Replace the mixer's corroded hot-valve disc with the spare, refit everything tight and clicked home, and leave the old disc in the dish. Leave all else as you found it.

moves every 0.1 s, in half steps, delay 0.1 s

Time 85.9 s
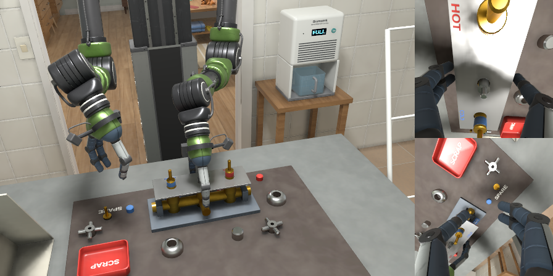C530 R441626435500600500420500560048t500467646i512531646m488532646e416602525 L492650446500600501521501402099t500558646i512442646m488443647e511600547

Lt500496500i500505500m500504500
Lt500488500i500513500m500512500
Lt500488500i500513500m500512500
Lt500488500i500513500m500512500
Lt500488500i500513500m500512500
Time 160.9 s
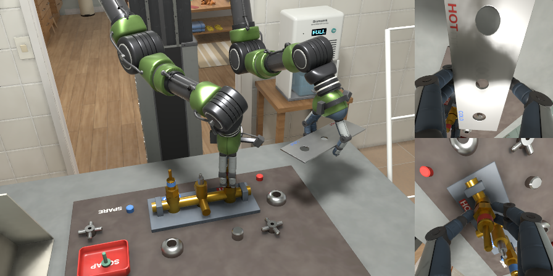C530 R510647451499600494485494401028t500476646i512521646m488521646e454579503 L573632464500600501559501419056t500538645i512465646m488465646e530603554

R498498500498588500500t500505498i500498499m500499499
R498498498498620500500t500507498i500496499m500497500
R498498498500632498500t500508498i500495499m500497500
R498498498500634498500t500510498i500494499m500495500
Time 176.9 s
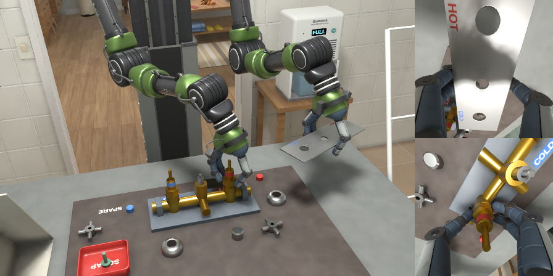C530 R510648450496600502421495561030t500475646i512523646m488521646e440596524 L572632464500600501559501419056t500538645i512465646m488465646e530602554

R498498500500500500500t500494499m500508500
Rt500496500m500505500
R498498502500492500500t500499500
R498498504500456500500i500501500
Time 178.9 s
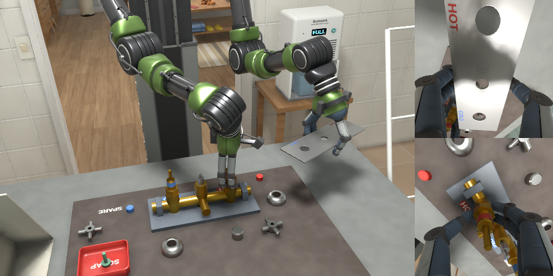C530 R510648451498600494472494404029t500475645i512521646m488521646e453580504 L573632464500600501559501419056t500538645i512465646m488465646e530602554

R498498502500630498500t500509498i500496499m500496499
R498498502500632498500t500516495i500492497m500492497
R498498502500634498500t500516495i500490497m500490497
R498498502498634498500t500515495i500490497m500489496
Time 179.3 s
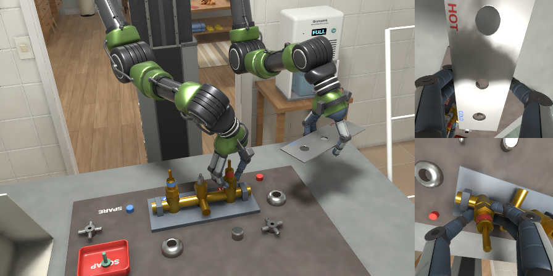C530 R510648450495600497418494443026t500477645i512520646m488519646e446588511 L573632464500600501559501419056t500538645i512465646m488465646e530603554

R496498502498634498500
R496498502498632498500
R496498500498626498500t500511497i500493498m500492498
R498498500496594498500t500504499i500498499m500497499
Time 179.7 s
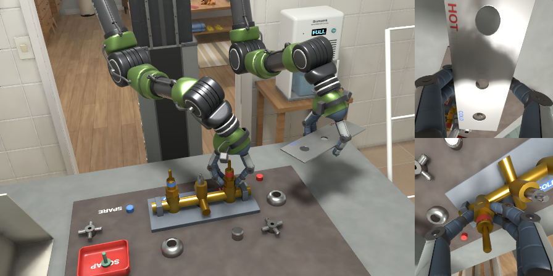C530 R510648450494600502402494521024t500477645i512519646m488519646e441595520 L573632464500600501559501419056t500538645i512465646m488465646e530602554

R498496500496556500500t500499500i500501500m500501500
R498498502496524500500t500498500i500502500m500502500
R496498502498502500500t500497500i500503500m500503500
R496500502500458500500t500496500i500504500m500504500
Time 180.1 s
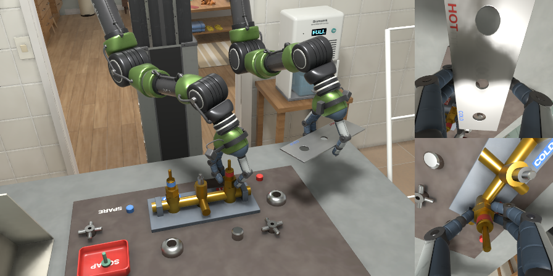C530 R510648450496600502420495560028t500475645i512521646m488521646e440596524 L573632464500600501559501419056t500538645i512465646m488465646e530602554

R498498502500412502500t500494500i500508500m500507500
R498498502500380502500t500496500
R500498502500370500500
R498498502502368498500m500502500
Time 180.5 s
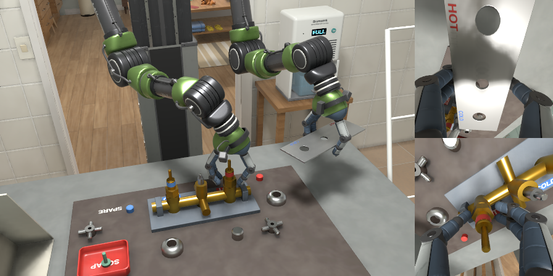C530 R510648450493600500401493513040t500470645i512528646m488527646e441595521 L573632464500600501559501419056t500538645i512465646m488465646e530602554

R498496502502366498500i500501500
R498496502502366500500
R498496504502366500500
R498498504502368500500
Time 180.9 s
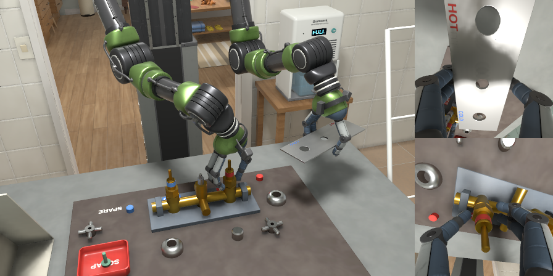C530 R510648450495600495423493437042t500470645i512529646m488529646e445589512 L573632464500600501559501419056t500538645i512465646m488465646e530602554

R498496504502374500500t500503500i500497500m500496500
R498496504502406500500t500510500i500490500m500490500
R498496504502444500500t500503500i500498500m500498500
R498498504502476502500t500501500i500499500m500498500
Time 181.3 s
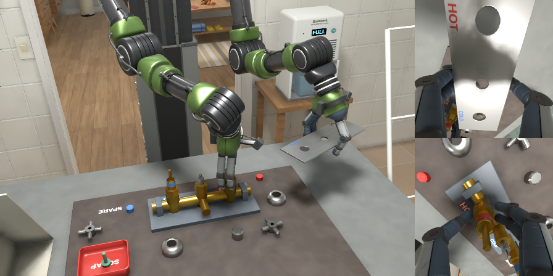C530 R510648450499600494481494402032t500475645i512524646m488523646e452580504 L573632464500600501559501419056t500538645i512465646m488465646e530602554

Rt500499500i500496500m500496500
R496498502500498500500i500496500m500496500
R496498502t500499500m500496500
Rt500502500i500499500m500499500
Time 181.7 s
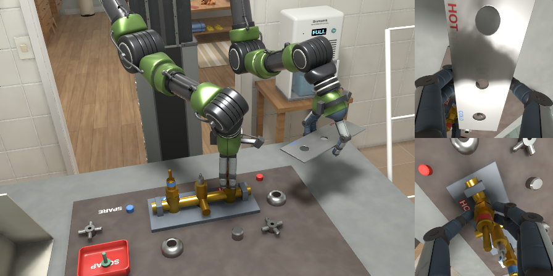C530 R510648450499600495487494401030t500475645i512522646m488521647e454578503 L573632464500600501559501419056t500538645i512465646m488465646e530603554

R498498504500508500500t500507498i500496499m500495498
R498498502498546500500t500512497i500493498m500492498
R498498502498588500500t500509497m500493498
R498498502498618498500m500493498
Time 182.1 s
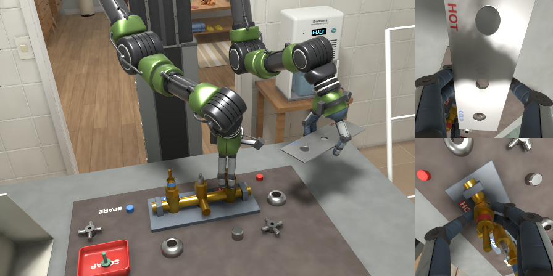C530 R510648450498600494472494404026t500477645i512521646m488520646e453579504 L573632464500600501559501419056t500538645i512465646m488465646e530603554

R498498502500630498500t500510497i500492498m500491497
R498498502500632498500t500511497i500491498m500490497
R498498500500634498500t500513496i500491497m500489496
R498498500498634498500i500490497
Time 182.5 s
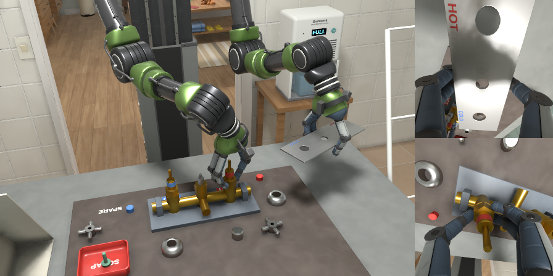C530 R510648450494600497413493451025t500477645i512520646m488519646e446588511 L573632464500600501559501419056t500538645i512465646m488465646e530602554

R496498500498634498500t500514496i500491497
R496498502498632498500
R496498500498626496500t500510497i500494498m500492498
R498496500498594498500t500504499i500498499m500497499
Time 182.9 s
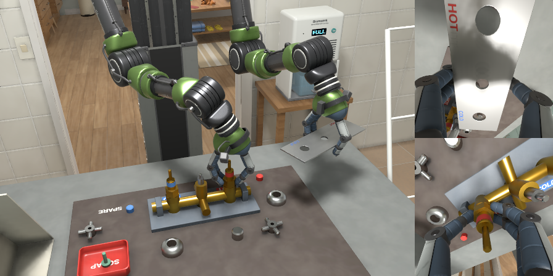C530 R510648450494600502405494530025t500477645i512519646m488519646e441595520 L573632464500600501559501419056t500538645i512465646m488465646e530602554

R498496500498556498500t500499500i500501500m500501500
R498498500498524500500t500498500i500502500m500502500
Rt500496500i500503500m500503500
R498498502t500496500i500504500m500503500
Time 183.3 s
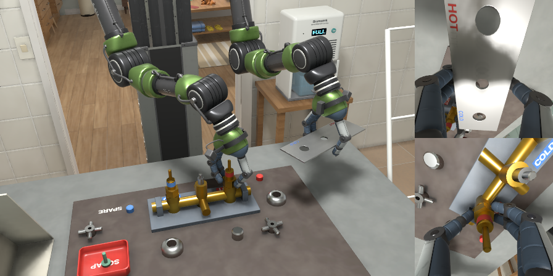C530 R510648450496600503420495560028t500476645i512521646m488522646e440596524 L573632464500600501559501419056t500538645i512465646m488465646e530602554

Rt500496500i500507500m500507500
hold
R498498504500492500500t500498501i500504501
R496500504500456500500
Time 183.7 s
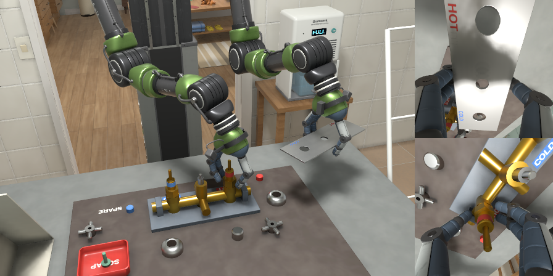C530 R510648450496600503421495560039t500471645i512528646m488528647e440596524 L573632464500600501559501419056t500538645i512465646m488465646e530602554

R496500504500414500500
R496498502500386500500t500499500
R500496502500374500500
R500496500500372500500
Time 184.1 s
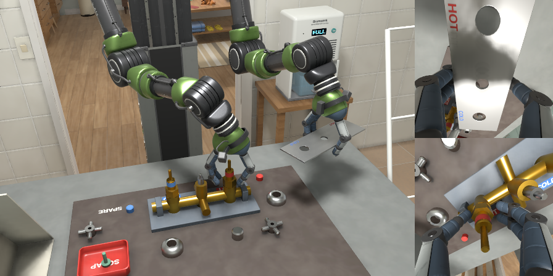C530 R510648450494600500401494514042t500470646i512529647m488529647e440595521 L573632464500600501559501419056t500538645i512465646m488465646e530602554

R500498502502370500500
R498498502502370500500
R498496502502370500500
R498496504502370500500
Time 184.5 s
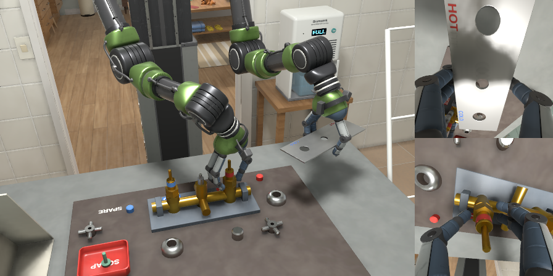C530 R510648450495600495421493439042t500470646i512529647m488529647e445589512 L573632464500600501559501419056t500538645i512465646m488465646e530602554

R498496504502376500500t500504500i500495500m500496500
R498496504502408500500t500511500m500489500
R498496504502446500500i500494500m500490500
R498498504502476500500t500505500i500494500m500495500
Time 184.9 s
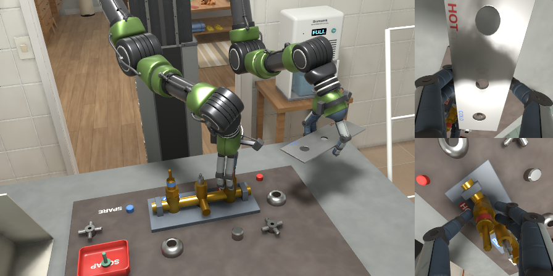C530 R510648450498600494472494404035t500473646i512526647m488526647e452581505 L573632464500600501559501419056t500538645i512465646m488465646e530602554

R496498502t500499500i500494500m500500499
Rt500512496i500492497m500490497
Rt500523490i500484494m500482494
Rt500524490m500482494
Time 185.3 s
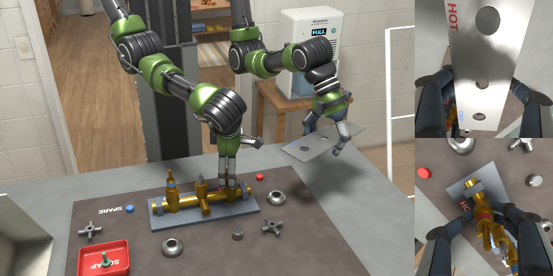C530 R510648451499600495482495402026t500478646i512522647m488521646e453579503 L573632464500600501559501419056t500538645i512465646m488465646e530603554

R498496502498508500500i500484494
R498496500498546500500
R498496500498590500500
R498496500500620498500t500524490i500483494m500482494
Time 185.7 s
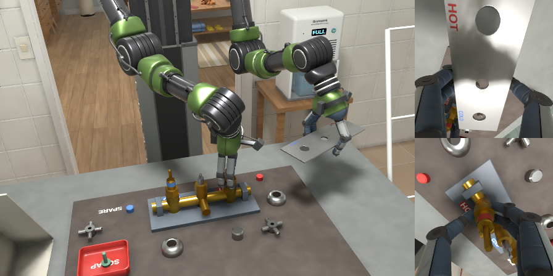C530 R510648451498600494468494406024t500479645i512521646m488520646e453580504 L573632464500600501559501419056t500538645i512465646m488465646e530603554

R498496500500632498500t500527488i500481493m500480493
R498496500500634498500t500529485i500478491m500477491
R498496498498636498500t500531485i500477491
R496496498496636496500t500530485
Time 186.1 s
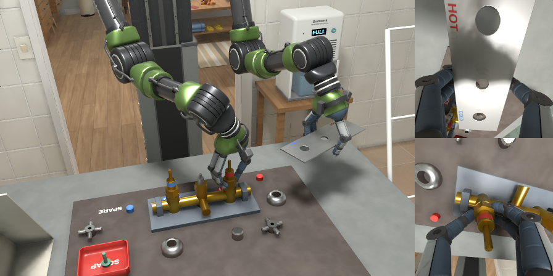C530 R510648451494600498410493456022t500480644i512521646m488517646e445589512 L573632464500600501559501419056t500538645i512465646m488465646e530602554

R496496496496630496500m500482492
R496494494496598496500t500528486i500478491m500484493
R496494492498560498500t500527487i500480492m500486494
R494494490t500526488m500488495
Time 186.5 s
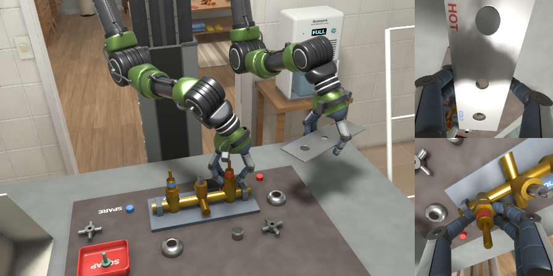C530 R511648452494600502403494522020t500480644i512521646m488514645e441595521 L573632464500600501559501419056t500538645i512465646m488465646e530602554

hold
hold
hold
R496496496498504500500
R500498500498502500500t500520492i500483494m500490497
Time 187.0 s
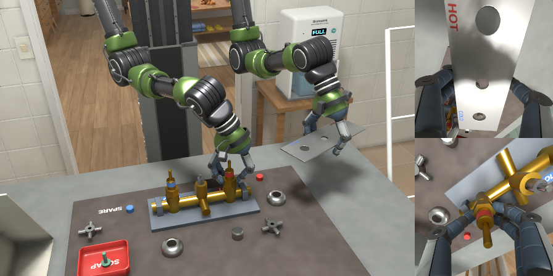C530 R511648452495600502404494527020t500480644i512521646m488514645e441595521 L573632464500600501559501419056t500538645i512465646m488465646e530602554

R500498502t500507498i500494498m500497499
Rt500499500i500501500m500501500
R498498500500504500500t500497500i500501500m500502500
Rt500496500i500502500m500503500
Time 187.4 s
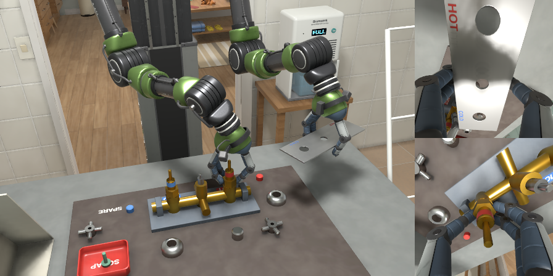C530 R511648452495600502404494527023t500479644i512523646m488516645e441595522 L572632464500600501559501419056t500538645i512465646m488465646e530602554

Rt500496500i500503500m500504500
Rt500491501i500508500m500513501
Rm500513501
Ri500504500m500510501
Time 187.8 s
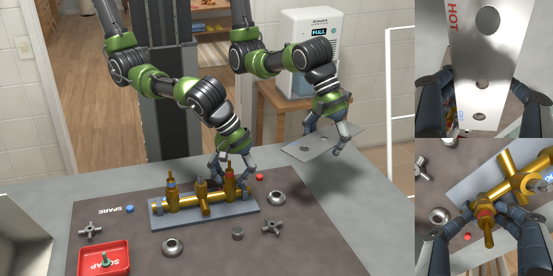C530 R511648452495600502404494528032t500474645i512527647m488521645e441595521 L573632464500600501559501419056t500538645i512465646m488465646e530602554

hold
R498496502t500496500i500503500m500505500
R498484502t500493500i500506500m500507500
R498468502
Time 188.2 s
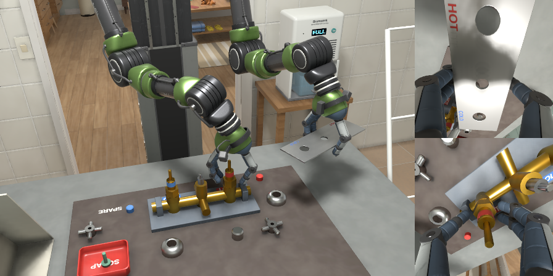C530 R511648452494600502404494528047t500467645i512532647m488532646e441595522 L573632464500600501559501419056t500538645i512465646m488465646e530602554

R498450502 L498492502
R496438502 L496486502
R490436496 L490472500
R481444485 L480462497500502500500
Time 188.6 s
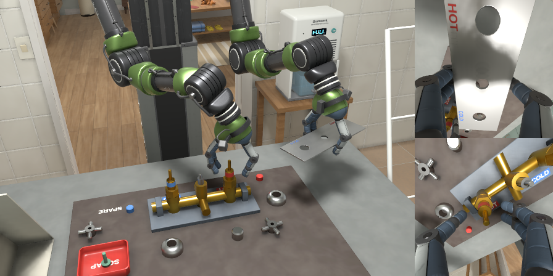C530 R511639452495600502404494528057t500462645i512537647m488536646e441595521 L572631464500600501559501419056t500538645i512465646m488465646e530602554

R463462464500498498500 L456466492500506500500
R446482444 L430478487500510500500
R431504425498496498500 L403490480500514500500
R421522415498496496500 L385496475500516500500
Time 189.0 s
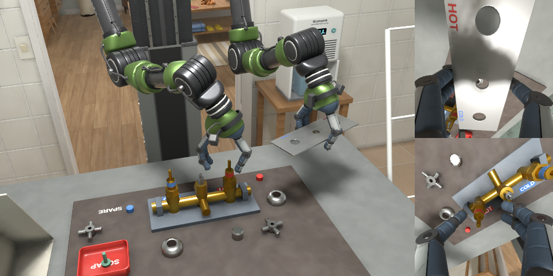C530 R505634445495600502404495527057t500462645i512537647m488536646e440594518 L564627462500600501556501417056t500538645i512465646m488465646e529602553

R418540413498496496500 L375498473500518500500
R417552415498496496500 L373500475500520502500
R421560417498496496500 L373502475500520502500
R423562417498496496500 L373502475500518502500
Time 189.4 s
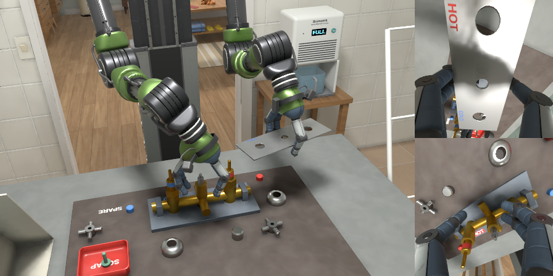C530 R491641429498600501403498524057t500462645i512537647m488537646e436592511 L543627457500600501546501411056t500538645i512465646m488465646e524603552

R427562421 L373500473500518500500
R431556425498496498500 L373500473500518500500
R444544442 L373500473500520502500
R460530458498498498500 L373500475500520502500
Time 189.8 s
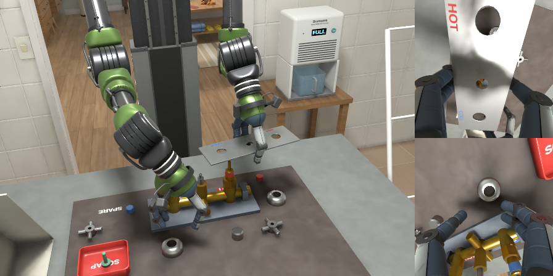C530 R478652414499600501402499522057t500462645i512537647m488537646e432586501 L520627452500600501536501407056t500538645i512465646m488465646e518602550

R477516479 L377500477500518502500
L385500477500516502500
R498500502498500500500 L405508482498514502500
L430518487498510502500
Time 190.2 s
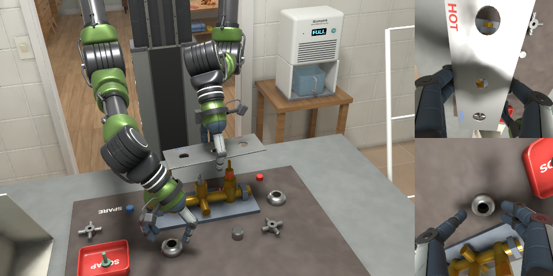C530 R474655410500600500402500522057t500462645i512537647m488537646e431582495 L499628447500600502525502403056t500538645i512465646m488465646e512600545

L458542494498506502500
L480560497
L494564502500502500500
L498552502
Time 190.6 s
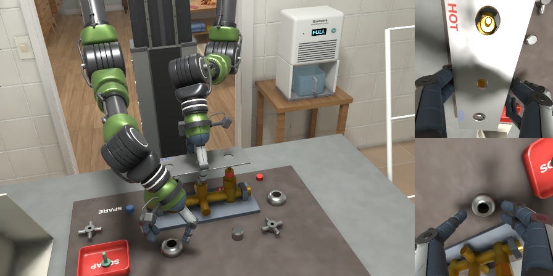C530 R474655410500600500402500522057t500462645i512537647m488537646e431582495 L491636446500600501522501402056t500538645i512465646m488465646e510599544

L500530502
hold
hold
hold
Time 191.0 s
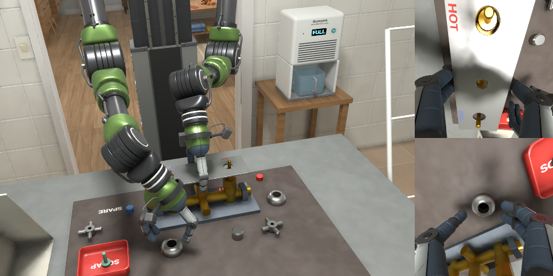C530 R474655410500600500402500522057t500462645i512537647m488537646e431582495 L491642445500600501521501402056t500538645i512465646m488465646e510600545

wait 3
R502498502 L504498504
hold
R502496504
R502496504
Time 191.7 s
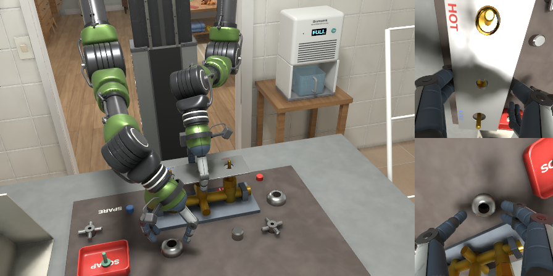C530 R475655410500600500402500522057t500462645i512537647m488537646e431582495 L492642446500600501521501402056t500538645i512465646m488465646e510600545

hold
hold
L502502502500500502500
L502506502500502502500
L502508502
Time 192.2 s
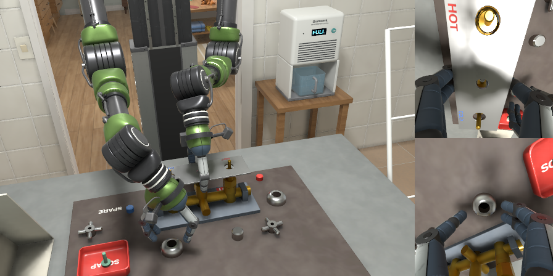C530 R475655410500600500402500522057t500462645i512537647m488537646e431582495 L492642446499600501521501402056t500538645i512465646m488465646e510600545

L502506504
L502506504
L502506502
L500504502
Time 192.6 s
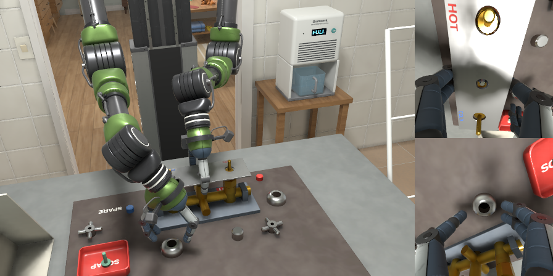C530 R475655410500600500402500522057t500462645i512537647m488537646e431582495 L492644446499600501520502402056t500538645i512465646m488465646e511600546

hold
hold
hold
L500504502
L500510502
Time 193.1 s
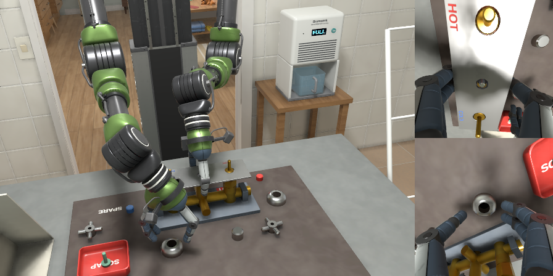C530 R475655410500600500402500522057t500462645i512537647m488537646e431582495 L492645446499600501521502402056t500538645i512465646m488465646e511600546

L500512502
L500510502
hold
hold
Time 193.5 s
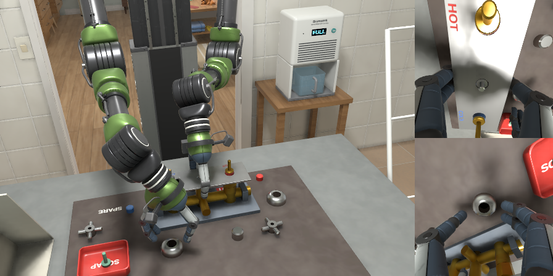C530 R475655410500600500402500522057t500462645i512537647m488537646e431582495 L492647446499600501520502402056t500538645i512465646m488465646e511600546

hold
L500504504498498502500
L500512504
L502514504
L502512502500500500500
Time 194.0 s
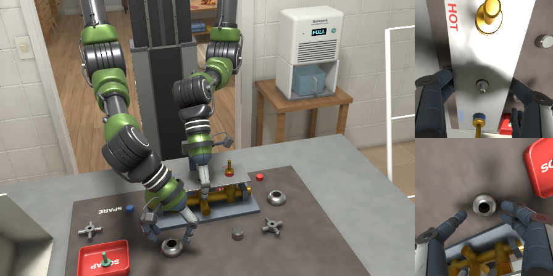C530 R475655410500600500402500522057t500462645i512537647m488537646e431582495 L492649446498600501521501402056t500538645i512465646m488465646e511600547

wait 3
L500500502t500495500m500502501
Lt500498500i500502500m500501500
Lt500501500i500499500m500499500
Lt500502500i500498500m500499500
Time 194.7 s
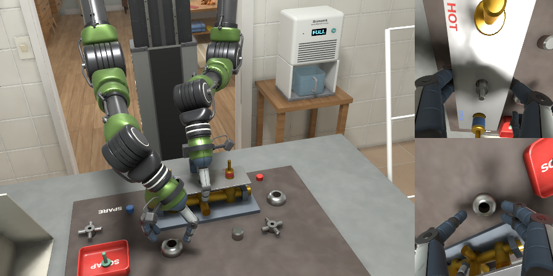C530 R475655410500600500402500522057t500462645i512537647m488537646e431582495 L492650446498600501521501402058t500539645i512464646m488464646e511600547

Lt500503500i500497500m500497500
Lt500504500i500496500m500496500
Lt500513500i500487500m500487500
Li500486500m500486500
Li500489500m500489500
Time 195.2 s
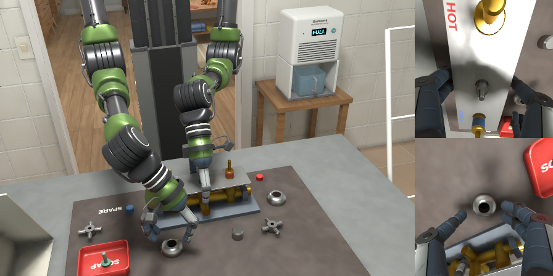C530 R475655410500600500402500522057t500462645i512537647m488537646e431582495 L492651446498600501521501402069t500544645i512458646m488459646e511600547

Li500495500
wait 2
L500496502
L500488502
L500476502
